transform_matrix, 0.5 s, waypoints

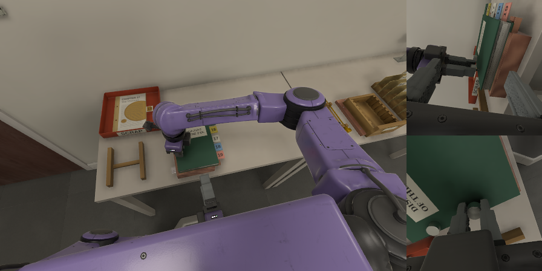R 403 13 87, 0 0 -100, -95 31 0, 20. L 261 -51 97, 100 2 -6, -6 0 -100, 94. Base. Head -12 60. Camera 115 -14 683, 48 -10 -87, -21 -98 0
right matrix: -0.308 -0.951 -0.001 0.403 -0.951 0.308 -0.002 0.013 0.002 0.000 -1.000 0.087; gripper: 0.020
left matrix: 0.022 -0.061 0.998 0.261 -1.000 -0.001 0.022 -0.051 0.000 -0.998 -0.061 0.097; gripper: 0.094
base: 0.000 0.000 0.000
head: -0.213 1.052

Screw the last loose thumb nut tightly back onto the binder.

right matrix: -0.308 -0.951 0.000 0.403 -0.951 0.308 -0.002 0.012 0.002 -0.001 -1.000 0.092; gripper: 0.000
left matrix: 0.023 -0.059 0.998 0.261 -1.000 -0.001 0.023 -0.051 0.000 -0.998 -0.059 0.097
